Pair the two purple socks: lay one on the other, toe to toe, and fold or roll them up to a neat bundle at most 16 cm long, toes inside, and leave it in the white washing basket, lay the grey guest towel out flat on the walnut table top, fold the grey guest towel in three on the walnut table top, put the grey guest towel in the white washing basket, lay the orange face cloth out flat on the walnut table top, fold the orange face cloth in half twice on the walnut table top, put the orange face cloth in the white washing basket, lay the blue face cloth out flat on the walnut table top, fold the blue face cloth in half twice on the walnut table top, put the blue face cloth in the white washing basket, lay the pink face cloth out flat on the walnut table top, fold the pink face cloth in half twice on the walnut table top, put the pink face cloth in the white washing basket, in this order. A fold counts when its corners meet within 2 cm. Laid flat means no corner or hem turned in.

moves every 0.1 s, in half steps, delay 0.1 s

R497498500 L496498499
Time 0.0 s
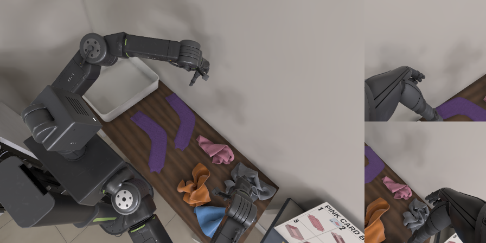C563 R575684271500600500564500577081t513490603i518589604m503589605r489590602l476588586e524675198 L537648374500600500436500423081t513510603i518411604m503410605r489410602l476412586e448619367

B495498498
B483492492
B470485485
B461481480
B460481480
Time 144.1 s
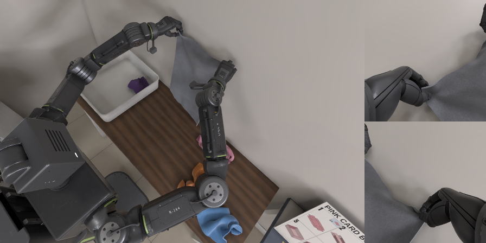C563 R561638379537564567531423556000t513536603i518548605m503546604r489543603l476544592e544653265 L515638424566565539445576466001t511466603i518452605m503453605r490457602l476456592e412669385

hold
hold
hold
hold
hold
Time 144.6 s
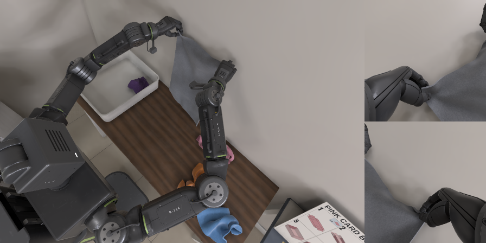C563 R561638379537564567531423556000t513536603i518548605m503546604r489543603l476544592e544653265 L515638424566565539445576466001t511466603i518452605m503453605r490457602l476456592e412669385

hold
hold
hold
hold
hold
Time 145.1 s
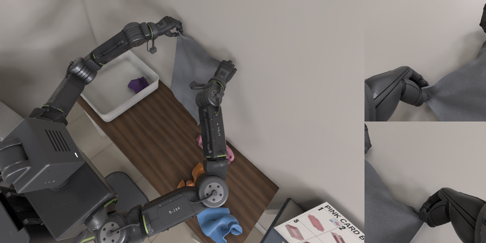C563 R561638379537564567531423556000t513536603i518548605m503546604r489543603l476544592e544653265 L515638424566565539445576466001t511466603i518452605m503453605r490457602l476456592e412669385

R498504496 L498504496
R498510496 L496512495
R493522492 L492522494
R487532487 L486530489
R476534479 L476534482
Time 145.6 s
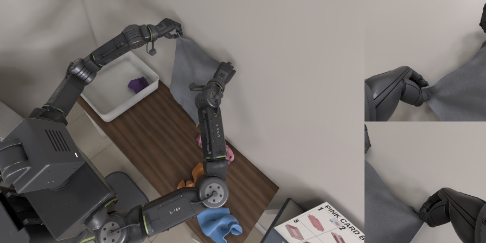C563 R560641379537564567531423556000t513536603i518548605m503546604r489543603l476544592e544655264 L514641423566564539445576466001t511466603i518452605m503453605r490457602l476456592e410672385

R468534470 L466534472e455526503
R452532461 L451532462
R443532453e512514469 L441532452
R436536446497500500500e511512466 L436536446
R436540443496500502500 L436542443499500504500
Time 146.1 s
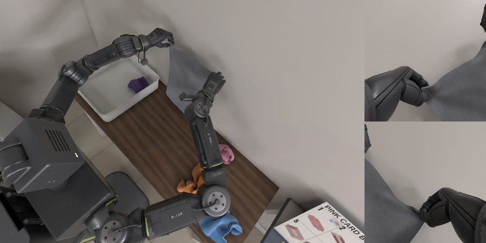C563 R550649370537564567531423556000t513536603i518548605m503546604r489543603l476544592e547660257 L504649415566564540445577466001t511466603i518452605m503453605r490457602l476456592e397678385

R438546442494500505500 L438546442498502506500
R441550445492500504500 L440550444497502508500
R445552447492500504500 L446552446495502506500
R449556451492500504500 L451554449494500508500
R456556456491500505500 L457554454494500508500
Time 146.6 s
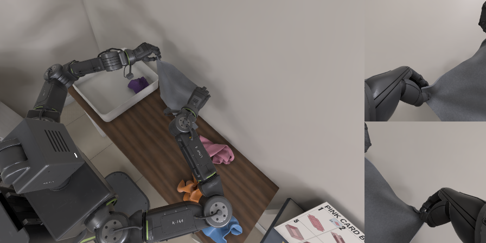C563 R537662358536568564533427559000t513536603i518548605m503546604r489543603l476544592e549665251 L490662402563568538442573465001t511466603i518452605m503453605r490457602l476456592e382682383

R463554459491500505500e505512484 L462554461495500509500
R473544469492500504500 L473544469495500509500
R481532478495500504500 L481530478
L491516488
R495506494
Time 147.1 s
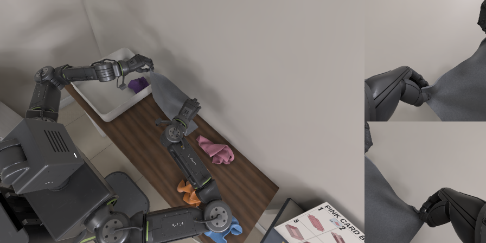C563 R532670353534571561535430562000t513536603i518548605m503546604r489543603l476544592e550667248 L485669397560571536439570463001t511466603i518452605m503453605r490457602l476456592e375683381

hold
hold
R500498497
hold
hold
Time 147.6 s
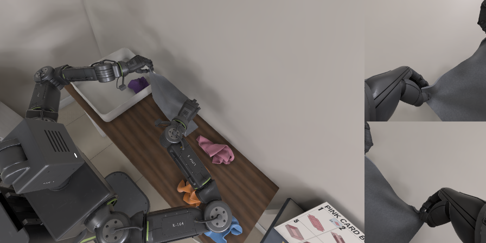C563 R532670352534572561535430563000t513536603i518548605m503546604r489543603l476544592e550667248 L485670397560572536439570463001t511466603i518452605m503453605r490457602l476456592e375683381

hold
hold
hold
hold
hold
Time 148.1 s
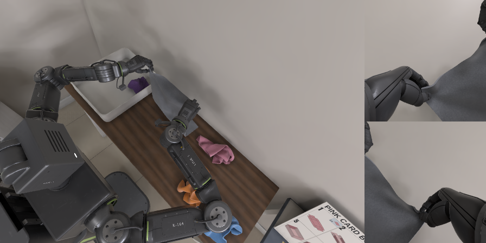C563 R532670352534572561535430563000t513536603i518548605m503546604r489543603l476544592e550667248 L485670397560572536439570463001t511466603i518452605m503453605r490457602l476456592e375683381

hold
hold
hold
hold
hold
hold
